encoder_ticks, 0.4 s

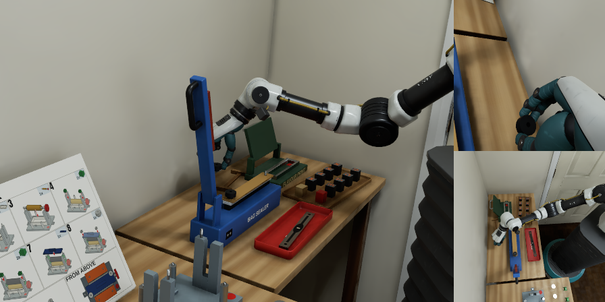R joints 28 32 73 40 -68 -20, 558 -448 121, 0 -1 -100, 99 16 0, 20, tips 15 29 124, 24 63 125, 7 64 125, -10 41 59, -21 40 53. Torso joints 452. Base. Camera 715 1134 748, -11 -93 -34, -99 9 7
2363,2407,2881,2501,1275,1826,20,15,29,124,24,63,125,7,64,125,-10,41,59,-21,40,53,452,0,0,2048

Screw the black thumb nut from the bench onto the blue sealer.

2081,2613,3139,2655,1365,1982,5,16,45,119,23,56,123,6,56,122,-10,42,57,-21,41,52,452,0,0,2048
